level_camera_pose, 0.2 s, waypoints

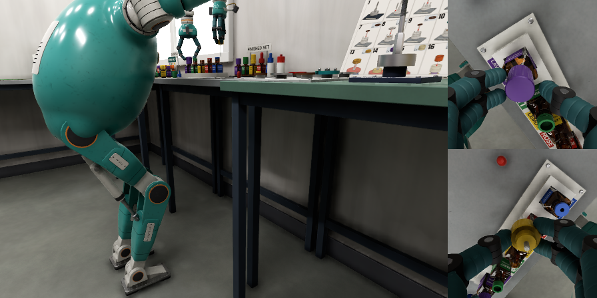R -13 -137 1239, 0 100 0, -29 0 -96, 17, tips 0 -17 144, 12 18 146, -12 17 146. L -169 -78 1383, 1 100 0, 100 -1 5, 31, tips 0 25 145, 12 -23 146, -12 -23 146. Base. Camera 883, 0 28 96, 100 2 0
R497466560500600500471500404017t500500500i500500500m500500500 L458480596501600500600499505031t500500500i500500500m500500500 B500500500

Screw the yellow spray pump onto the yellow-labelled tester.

R497466560500600500471500404002t500531482i500471486m500473487 L458480596500600500588500547024t500497500i500503500m500503500
